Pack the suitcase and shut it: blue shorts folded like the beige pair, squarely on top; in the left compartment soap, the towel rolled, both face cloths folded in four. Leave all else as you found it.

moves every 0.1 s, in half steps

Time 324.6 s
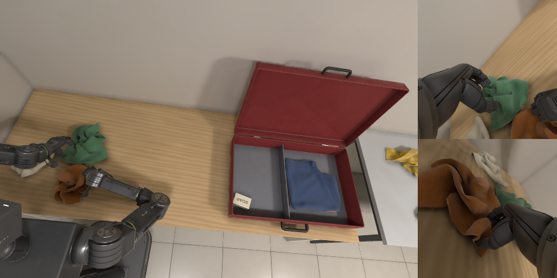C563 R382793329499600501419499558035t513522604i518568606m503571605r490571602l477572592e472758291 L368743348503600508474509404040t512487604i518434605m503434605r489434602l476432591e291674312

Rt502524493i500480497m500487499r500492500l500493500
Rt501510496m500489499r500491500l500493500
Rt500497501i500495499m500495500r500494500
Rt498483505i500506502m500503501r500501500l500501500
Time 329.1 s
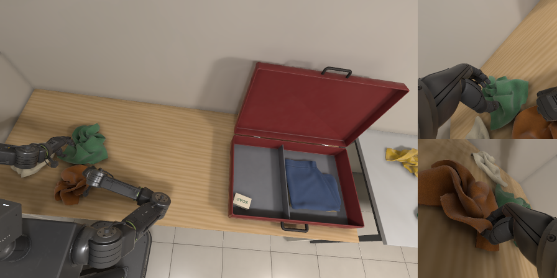C563 R383791329500600500419500558001t514536602i519550605m504549604r489546602l477548592e473758291 L368743348503600508474509404040t512487604i518434605m503434605r489434602l476432591e291674312

R515466502t502524487i498483493r500499500l499498500
R520464504m500493497r500499500
R527466505500502500500
R536468510500506500500t503524487
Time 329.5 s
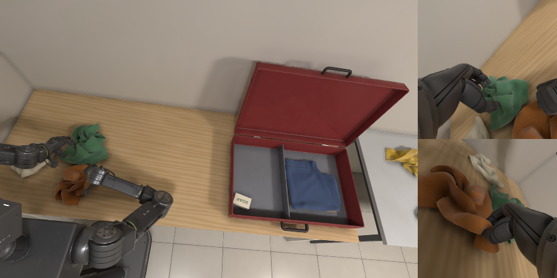C563 R387785330500600500419500559001t514536602i517550605m503549604r489545602l476546592e475755292 L368743348503600508474509404040t512487604i518434605m503434605r489434602l476432591e291673312

R548472510500512500500r500499500
R558476512500516500500
R565478514500518500500i499482492m501492497
R569478516500518500500
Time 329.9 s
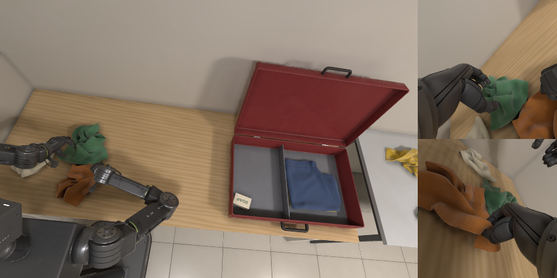C563 R396782332499600500424499565001t513536602i515550605m503549604r489544602l476546592e481753290 L368743348503600508474509404040t512487604i518434605m503434605r489434602l476432591e290673312

R569478516499518499500
R569478516499518499500
R569478516500518500500
R569478516500518500500
